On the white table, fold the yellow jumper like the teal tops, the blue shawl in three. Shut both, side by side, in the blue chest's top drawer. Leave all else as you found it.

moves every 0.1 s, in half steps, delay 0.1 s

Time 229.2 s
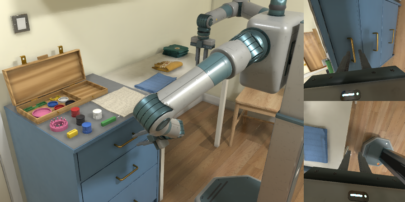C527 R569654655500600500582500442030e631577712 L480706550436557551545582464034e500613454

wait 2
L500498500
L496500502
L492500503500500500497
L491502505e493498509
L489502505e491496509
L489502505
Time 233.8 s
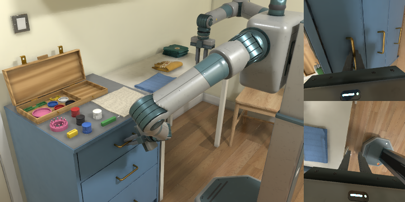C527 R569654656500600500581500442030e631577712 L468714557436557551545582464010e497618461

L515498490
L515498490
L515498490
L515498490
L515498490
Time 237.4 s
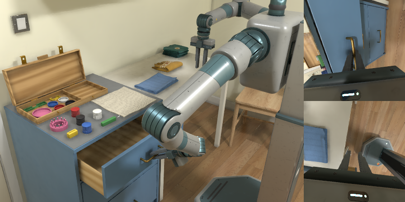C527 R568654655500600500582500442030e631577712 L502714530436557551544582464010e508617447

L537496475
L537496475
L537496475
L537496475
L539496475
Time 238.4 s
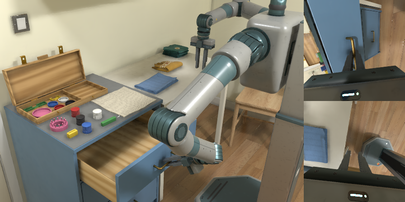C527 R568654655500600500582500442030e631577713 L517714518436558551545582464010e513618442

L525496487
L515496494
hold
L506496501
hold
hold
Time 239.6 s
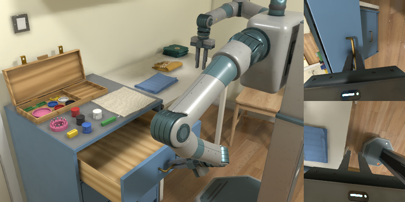C527 R569654655500600500582500442030e631577712 L521714514436558551545582464010e514619441

L515496494
L515496494
L515496494
L515496494
L515496494
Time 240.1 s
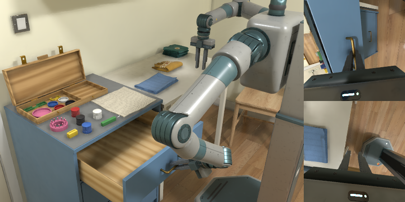C527 R568654655500600500582500442030e631577712 L523714512436558551545582464010e515620441

L515496494
L515496494
L517496494
L517496494
L517496492
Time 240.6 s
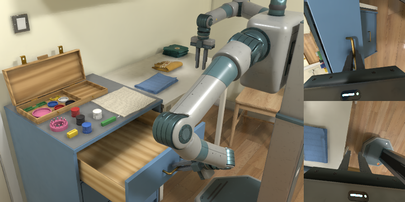C527 R568654655500600500582500442030e631577712 L525714510436558551545582464010e516620440

L517496494
L515496494
L515496494
L515496494
L515496494
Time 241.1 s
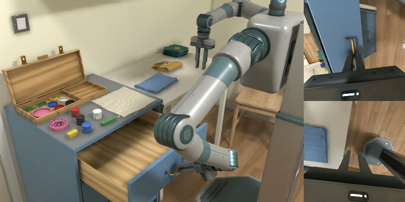C527 R569654655500600500582500442030e631577713 L528714508436558551545582464010e517621440

L515496494
L517496494
L517496494
L515496494
L515496494
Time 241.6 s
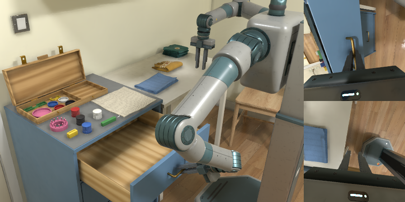C527 R569654655500600500582500442030e631577712 L530714506436558551545582464010e518621439

L515496494
L517496494
L515496494
L515496494
L515496494
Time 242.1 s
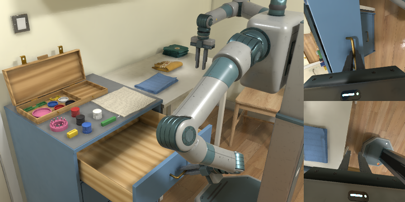C527 R569654655500600500582500442030e631577712 L533714504436558551545582464010e518622439

L515496492
L517496492
L517496492
L519496492500502500500
L523496489
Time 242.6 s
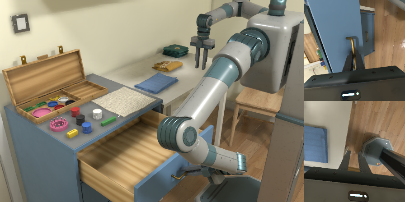C527 R568654656500600500581500442030e631577713 L534714504436557551545582464010e519623439

L526496485
L504498499500500500500
hold
hold
hold
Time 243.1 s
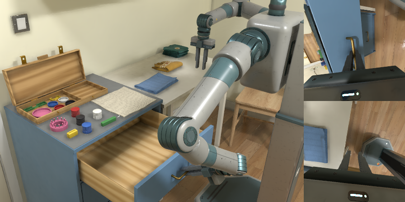C527 R569654655500600500582500442030e631577712 L534714504436557551544582465010e519623438

hold
L502498500498500498510
L502498500498500498519
L506492497
L511486491
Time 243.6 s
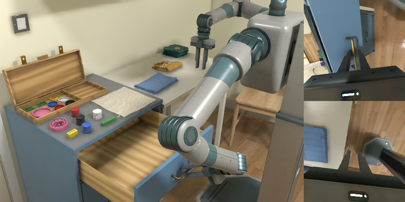C527 R569654655500600500582500442030e631577712 L534714503436558551545582464029e519622438

L518482486
L524480483
L528478480
L527476478500500500503
L524478483
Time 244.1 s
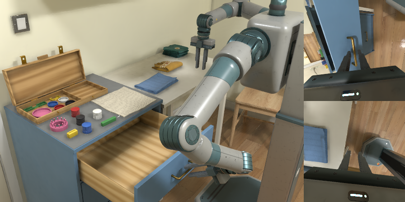C527 R569654655500600500582500442030e631577712 L539709499436558551545581464030e521620436

L518484486
L511490493
hold
hold
hold
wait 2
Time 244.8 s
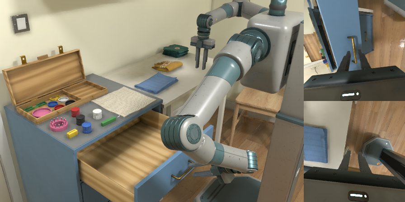C527 R569654655500600500582500442030e631577712 L541708498436558551545582464032e521620435

R502498502 L497472494502500504500
R502498504 L495444491505500505504
R501498508 L488410483507500509500
R501500510 L484392482510500513503
R502500514 L477392479512500515500
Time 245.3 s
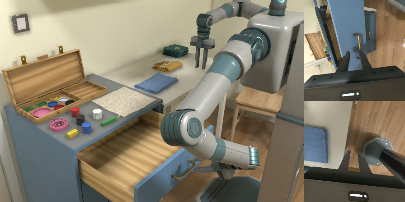C527 R568654657500600500581500442030e632577713 L539694495434553553541585467039e521610432

R502500516 L475408479512500515500
R500498518500502500500 L464430484509500511500
R500498518 L453452494507500507500
R501498520500502502500 L427468511502500504500
R501498522502502502500 L405476528500500500500
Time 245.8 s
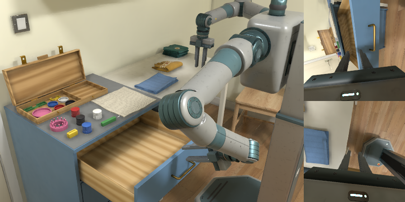C527 R568654660500600500581500441030e634578713 L529680493430545556535589472039e519594430

R499498526502502502500 L393482546498500496500
R500498528502502502500 L396486558495500495500
R498500529 L404490567495500493500
R498500531501500504503 L410490572493500491500e509454495
R496500531 L411492576491500491500e507470495
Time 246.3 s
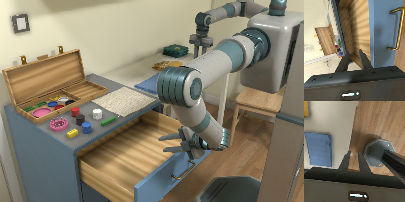C527 R567654667499600501580502440033e638578714 L506678506432550554539587469039e518577429

R496500533502500502500 L411494578491500489500
R494500535502500502500 L413496578493500489500
R493500537 L415496577493500489500
R491500539502500504500 L421494575493502489500
R491500539502500504503 L430492571491502489500
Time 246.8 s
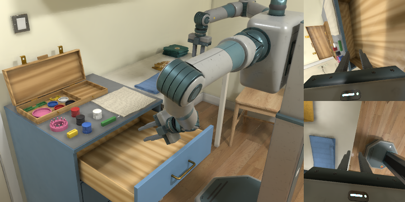C527 R565654675497600502580503441033e641578715 L486677523437559550546581463039e517577430

R493500541 L442490564488500487500
R493500543502502502500 L455488560486500484500
R493502543502502502500 L476482564485500480500
R493502543502502504500 L492476566483500476500
R494502545502502504503 L510470575481498474500
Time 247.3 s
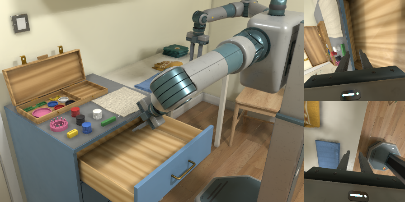C527 R563655684496600503580506440036e644579715 L476674538446572543556570455039e512584434

R490502552502502504500 L523462588476500471500
R487502558502502504500 L535458598476500469503
R486504566502502504500 L541460600476502471500
R483504575502502504505 L545462599478500473503
R480506583504502503500e500498500 L546464595481500478500e420564649
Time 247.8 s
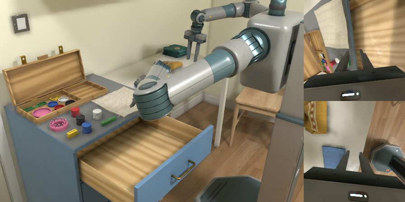C527 R560656698493600505579508439044e647580715 L482666559463588529569547445045e496603455

R475508590505502505503e494498499 L546464595483498480503e427548652
R472510594 L548468595486498482500e437538657
R473510592505502505503 L549472597488498483500
R474510584505502505500 L549480599488498483500
R477510571 L547488597490498487504
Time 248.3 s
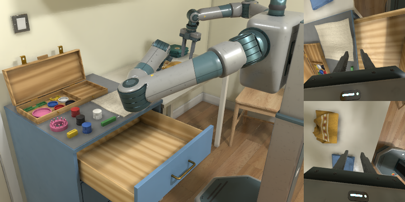C527 R554658718490599507577512438050e645581715 L492659581477595519576530442048e483612489

R479510559504500503500 L545494599493500491500e477502638
R482508549504500503503 L541498600495500495500e484494631
R485508542 L539500600498500496500e490484624
R487508540502502504500 L539502600498498496503e493478620
R486510536 L537504602e501482617
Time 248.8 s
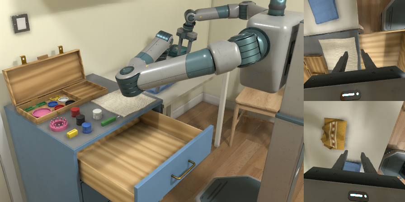C527 R549661730488599509577515438053e641583715 L501659604482597514577523441055e479611518

R486510534502502504503 L535506602500500498500
R486510532 L533506603499500496500
R488508530502500504500 L533508603499500496503
R487508528 L533508603499500496500
R489510528502500502503 L533510603500500498500
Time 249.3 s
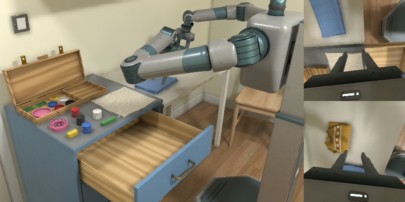C527 R546664738486599510576517438056e638585714 L509661627485598512578519441058e483611544

R489512528502502502500 L531510603500498498500
R487514526 L531512601500498498500
R487514526504500503500 L531514599
R487516526504500503505 L531518597
R489518526 L530526595502500500500
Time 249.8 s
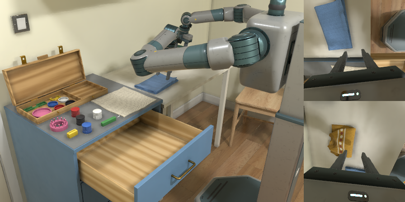C527 R543667744485598511576519438065e635587713 L515664648486599510579517441058e491611562

R489520524 L530534595502498500500
R487524524 L528540595
R489522522502500502504 L525540588
R492518517 L521534570
R495512509 L514524547
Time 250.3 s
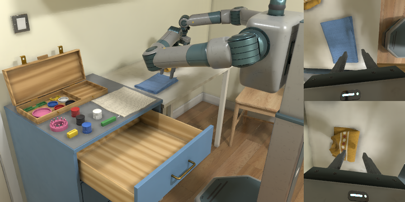C527 R541673750484598512575520437068e630591712 L522673671487599510580516442058e506613583

hold
L501502506
hold
hold
R502498500
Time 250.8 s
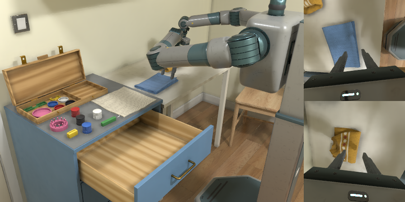C527 R540674750484598513575521438068e630591712 L522675674486598511580517442058e508614585

hold
hold
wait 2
R499494496 L499498496
hold
L499498496
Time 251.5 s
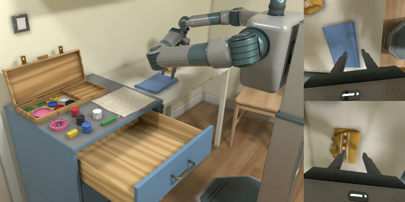C527 R540674751484598513575521438068e630591712 L522675674486598511580517442058e508614585

R501496496
hold
hold
R500508500
R498520500
R496528502
